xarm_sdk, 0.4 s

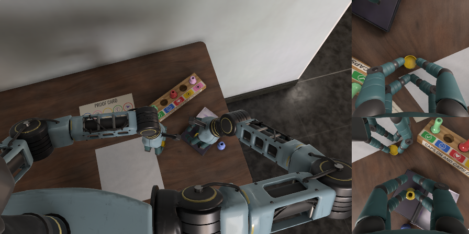R 357 -237 44, 14 53 -83, 97 -25 0, 9, tips 19 -12 131, 19 12 131, -19 14 130, -19 -13 130. L 342 -107 20, 0 0 -100, -97 26 0, 20, tips 18 18 130, 19 -19 131, -19 -5 126, -19 5 126. Base. Camera 62 -232 998, 36 5 -93, -3 -100 -7
right.set_servo_cartesian([357.0, -236.7, 44.2, -180.0, -33.4, 75.6])
right.set_gripper_position(65)
right.move_thumb(18.6, -12.3, 131.2)
right.move_index(18.6, 12.5, 131.3)
right.move_middle(-18.6, 13.6, 129.7)
right.move_ring(-18.6, -13.1, 129.5)
left.set_servo_cartesian([342.2, -106.5, 19.9, 179.9, -0.1, -104.9])
left.set_gripper_position(153)
left.move_thumb(18.3, 17.5, 129.7)
left.move_index(18.6, -18.7, 130.6)
left.move_middle(-18.6, -4.8, 126.3)
left.move_ring(-18.6, 4.8, 126.3)
base.move(0.0, 0.0, 0.0)

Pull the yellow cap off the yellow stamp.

right.set_servo_cartesian([356.4, -235.7, 37.3, -180.0, -33.3, 75.6])
right.move_index(18.6, 12.8, 131.3)
right.move_middle(-18.6, -3.4, 122.0)
right.move_ring(-18.6, 3.9, 122.0)
left.set_servo_cartesian([341.4, -106.9, 18.2, 179.9, -0.1, -104.9])
left.set_gripper_position(42)
left.move_thumb(18.3, -10.9, 114.8)
left.move_index(18.6, 23.9, 102.1)
left.move_middle(-18.6, 23.3, 105.3)
left.move_ring(-18.6, -23.3, 105.3)
base.move(0.0, -0.1, 0.0)
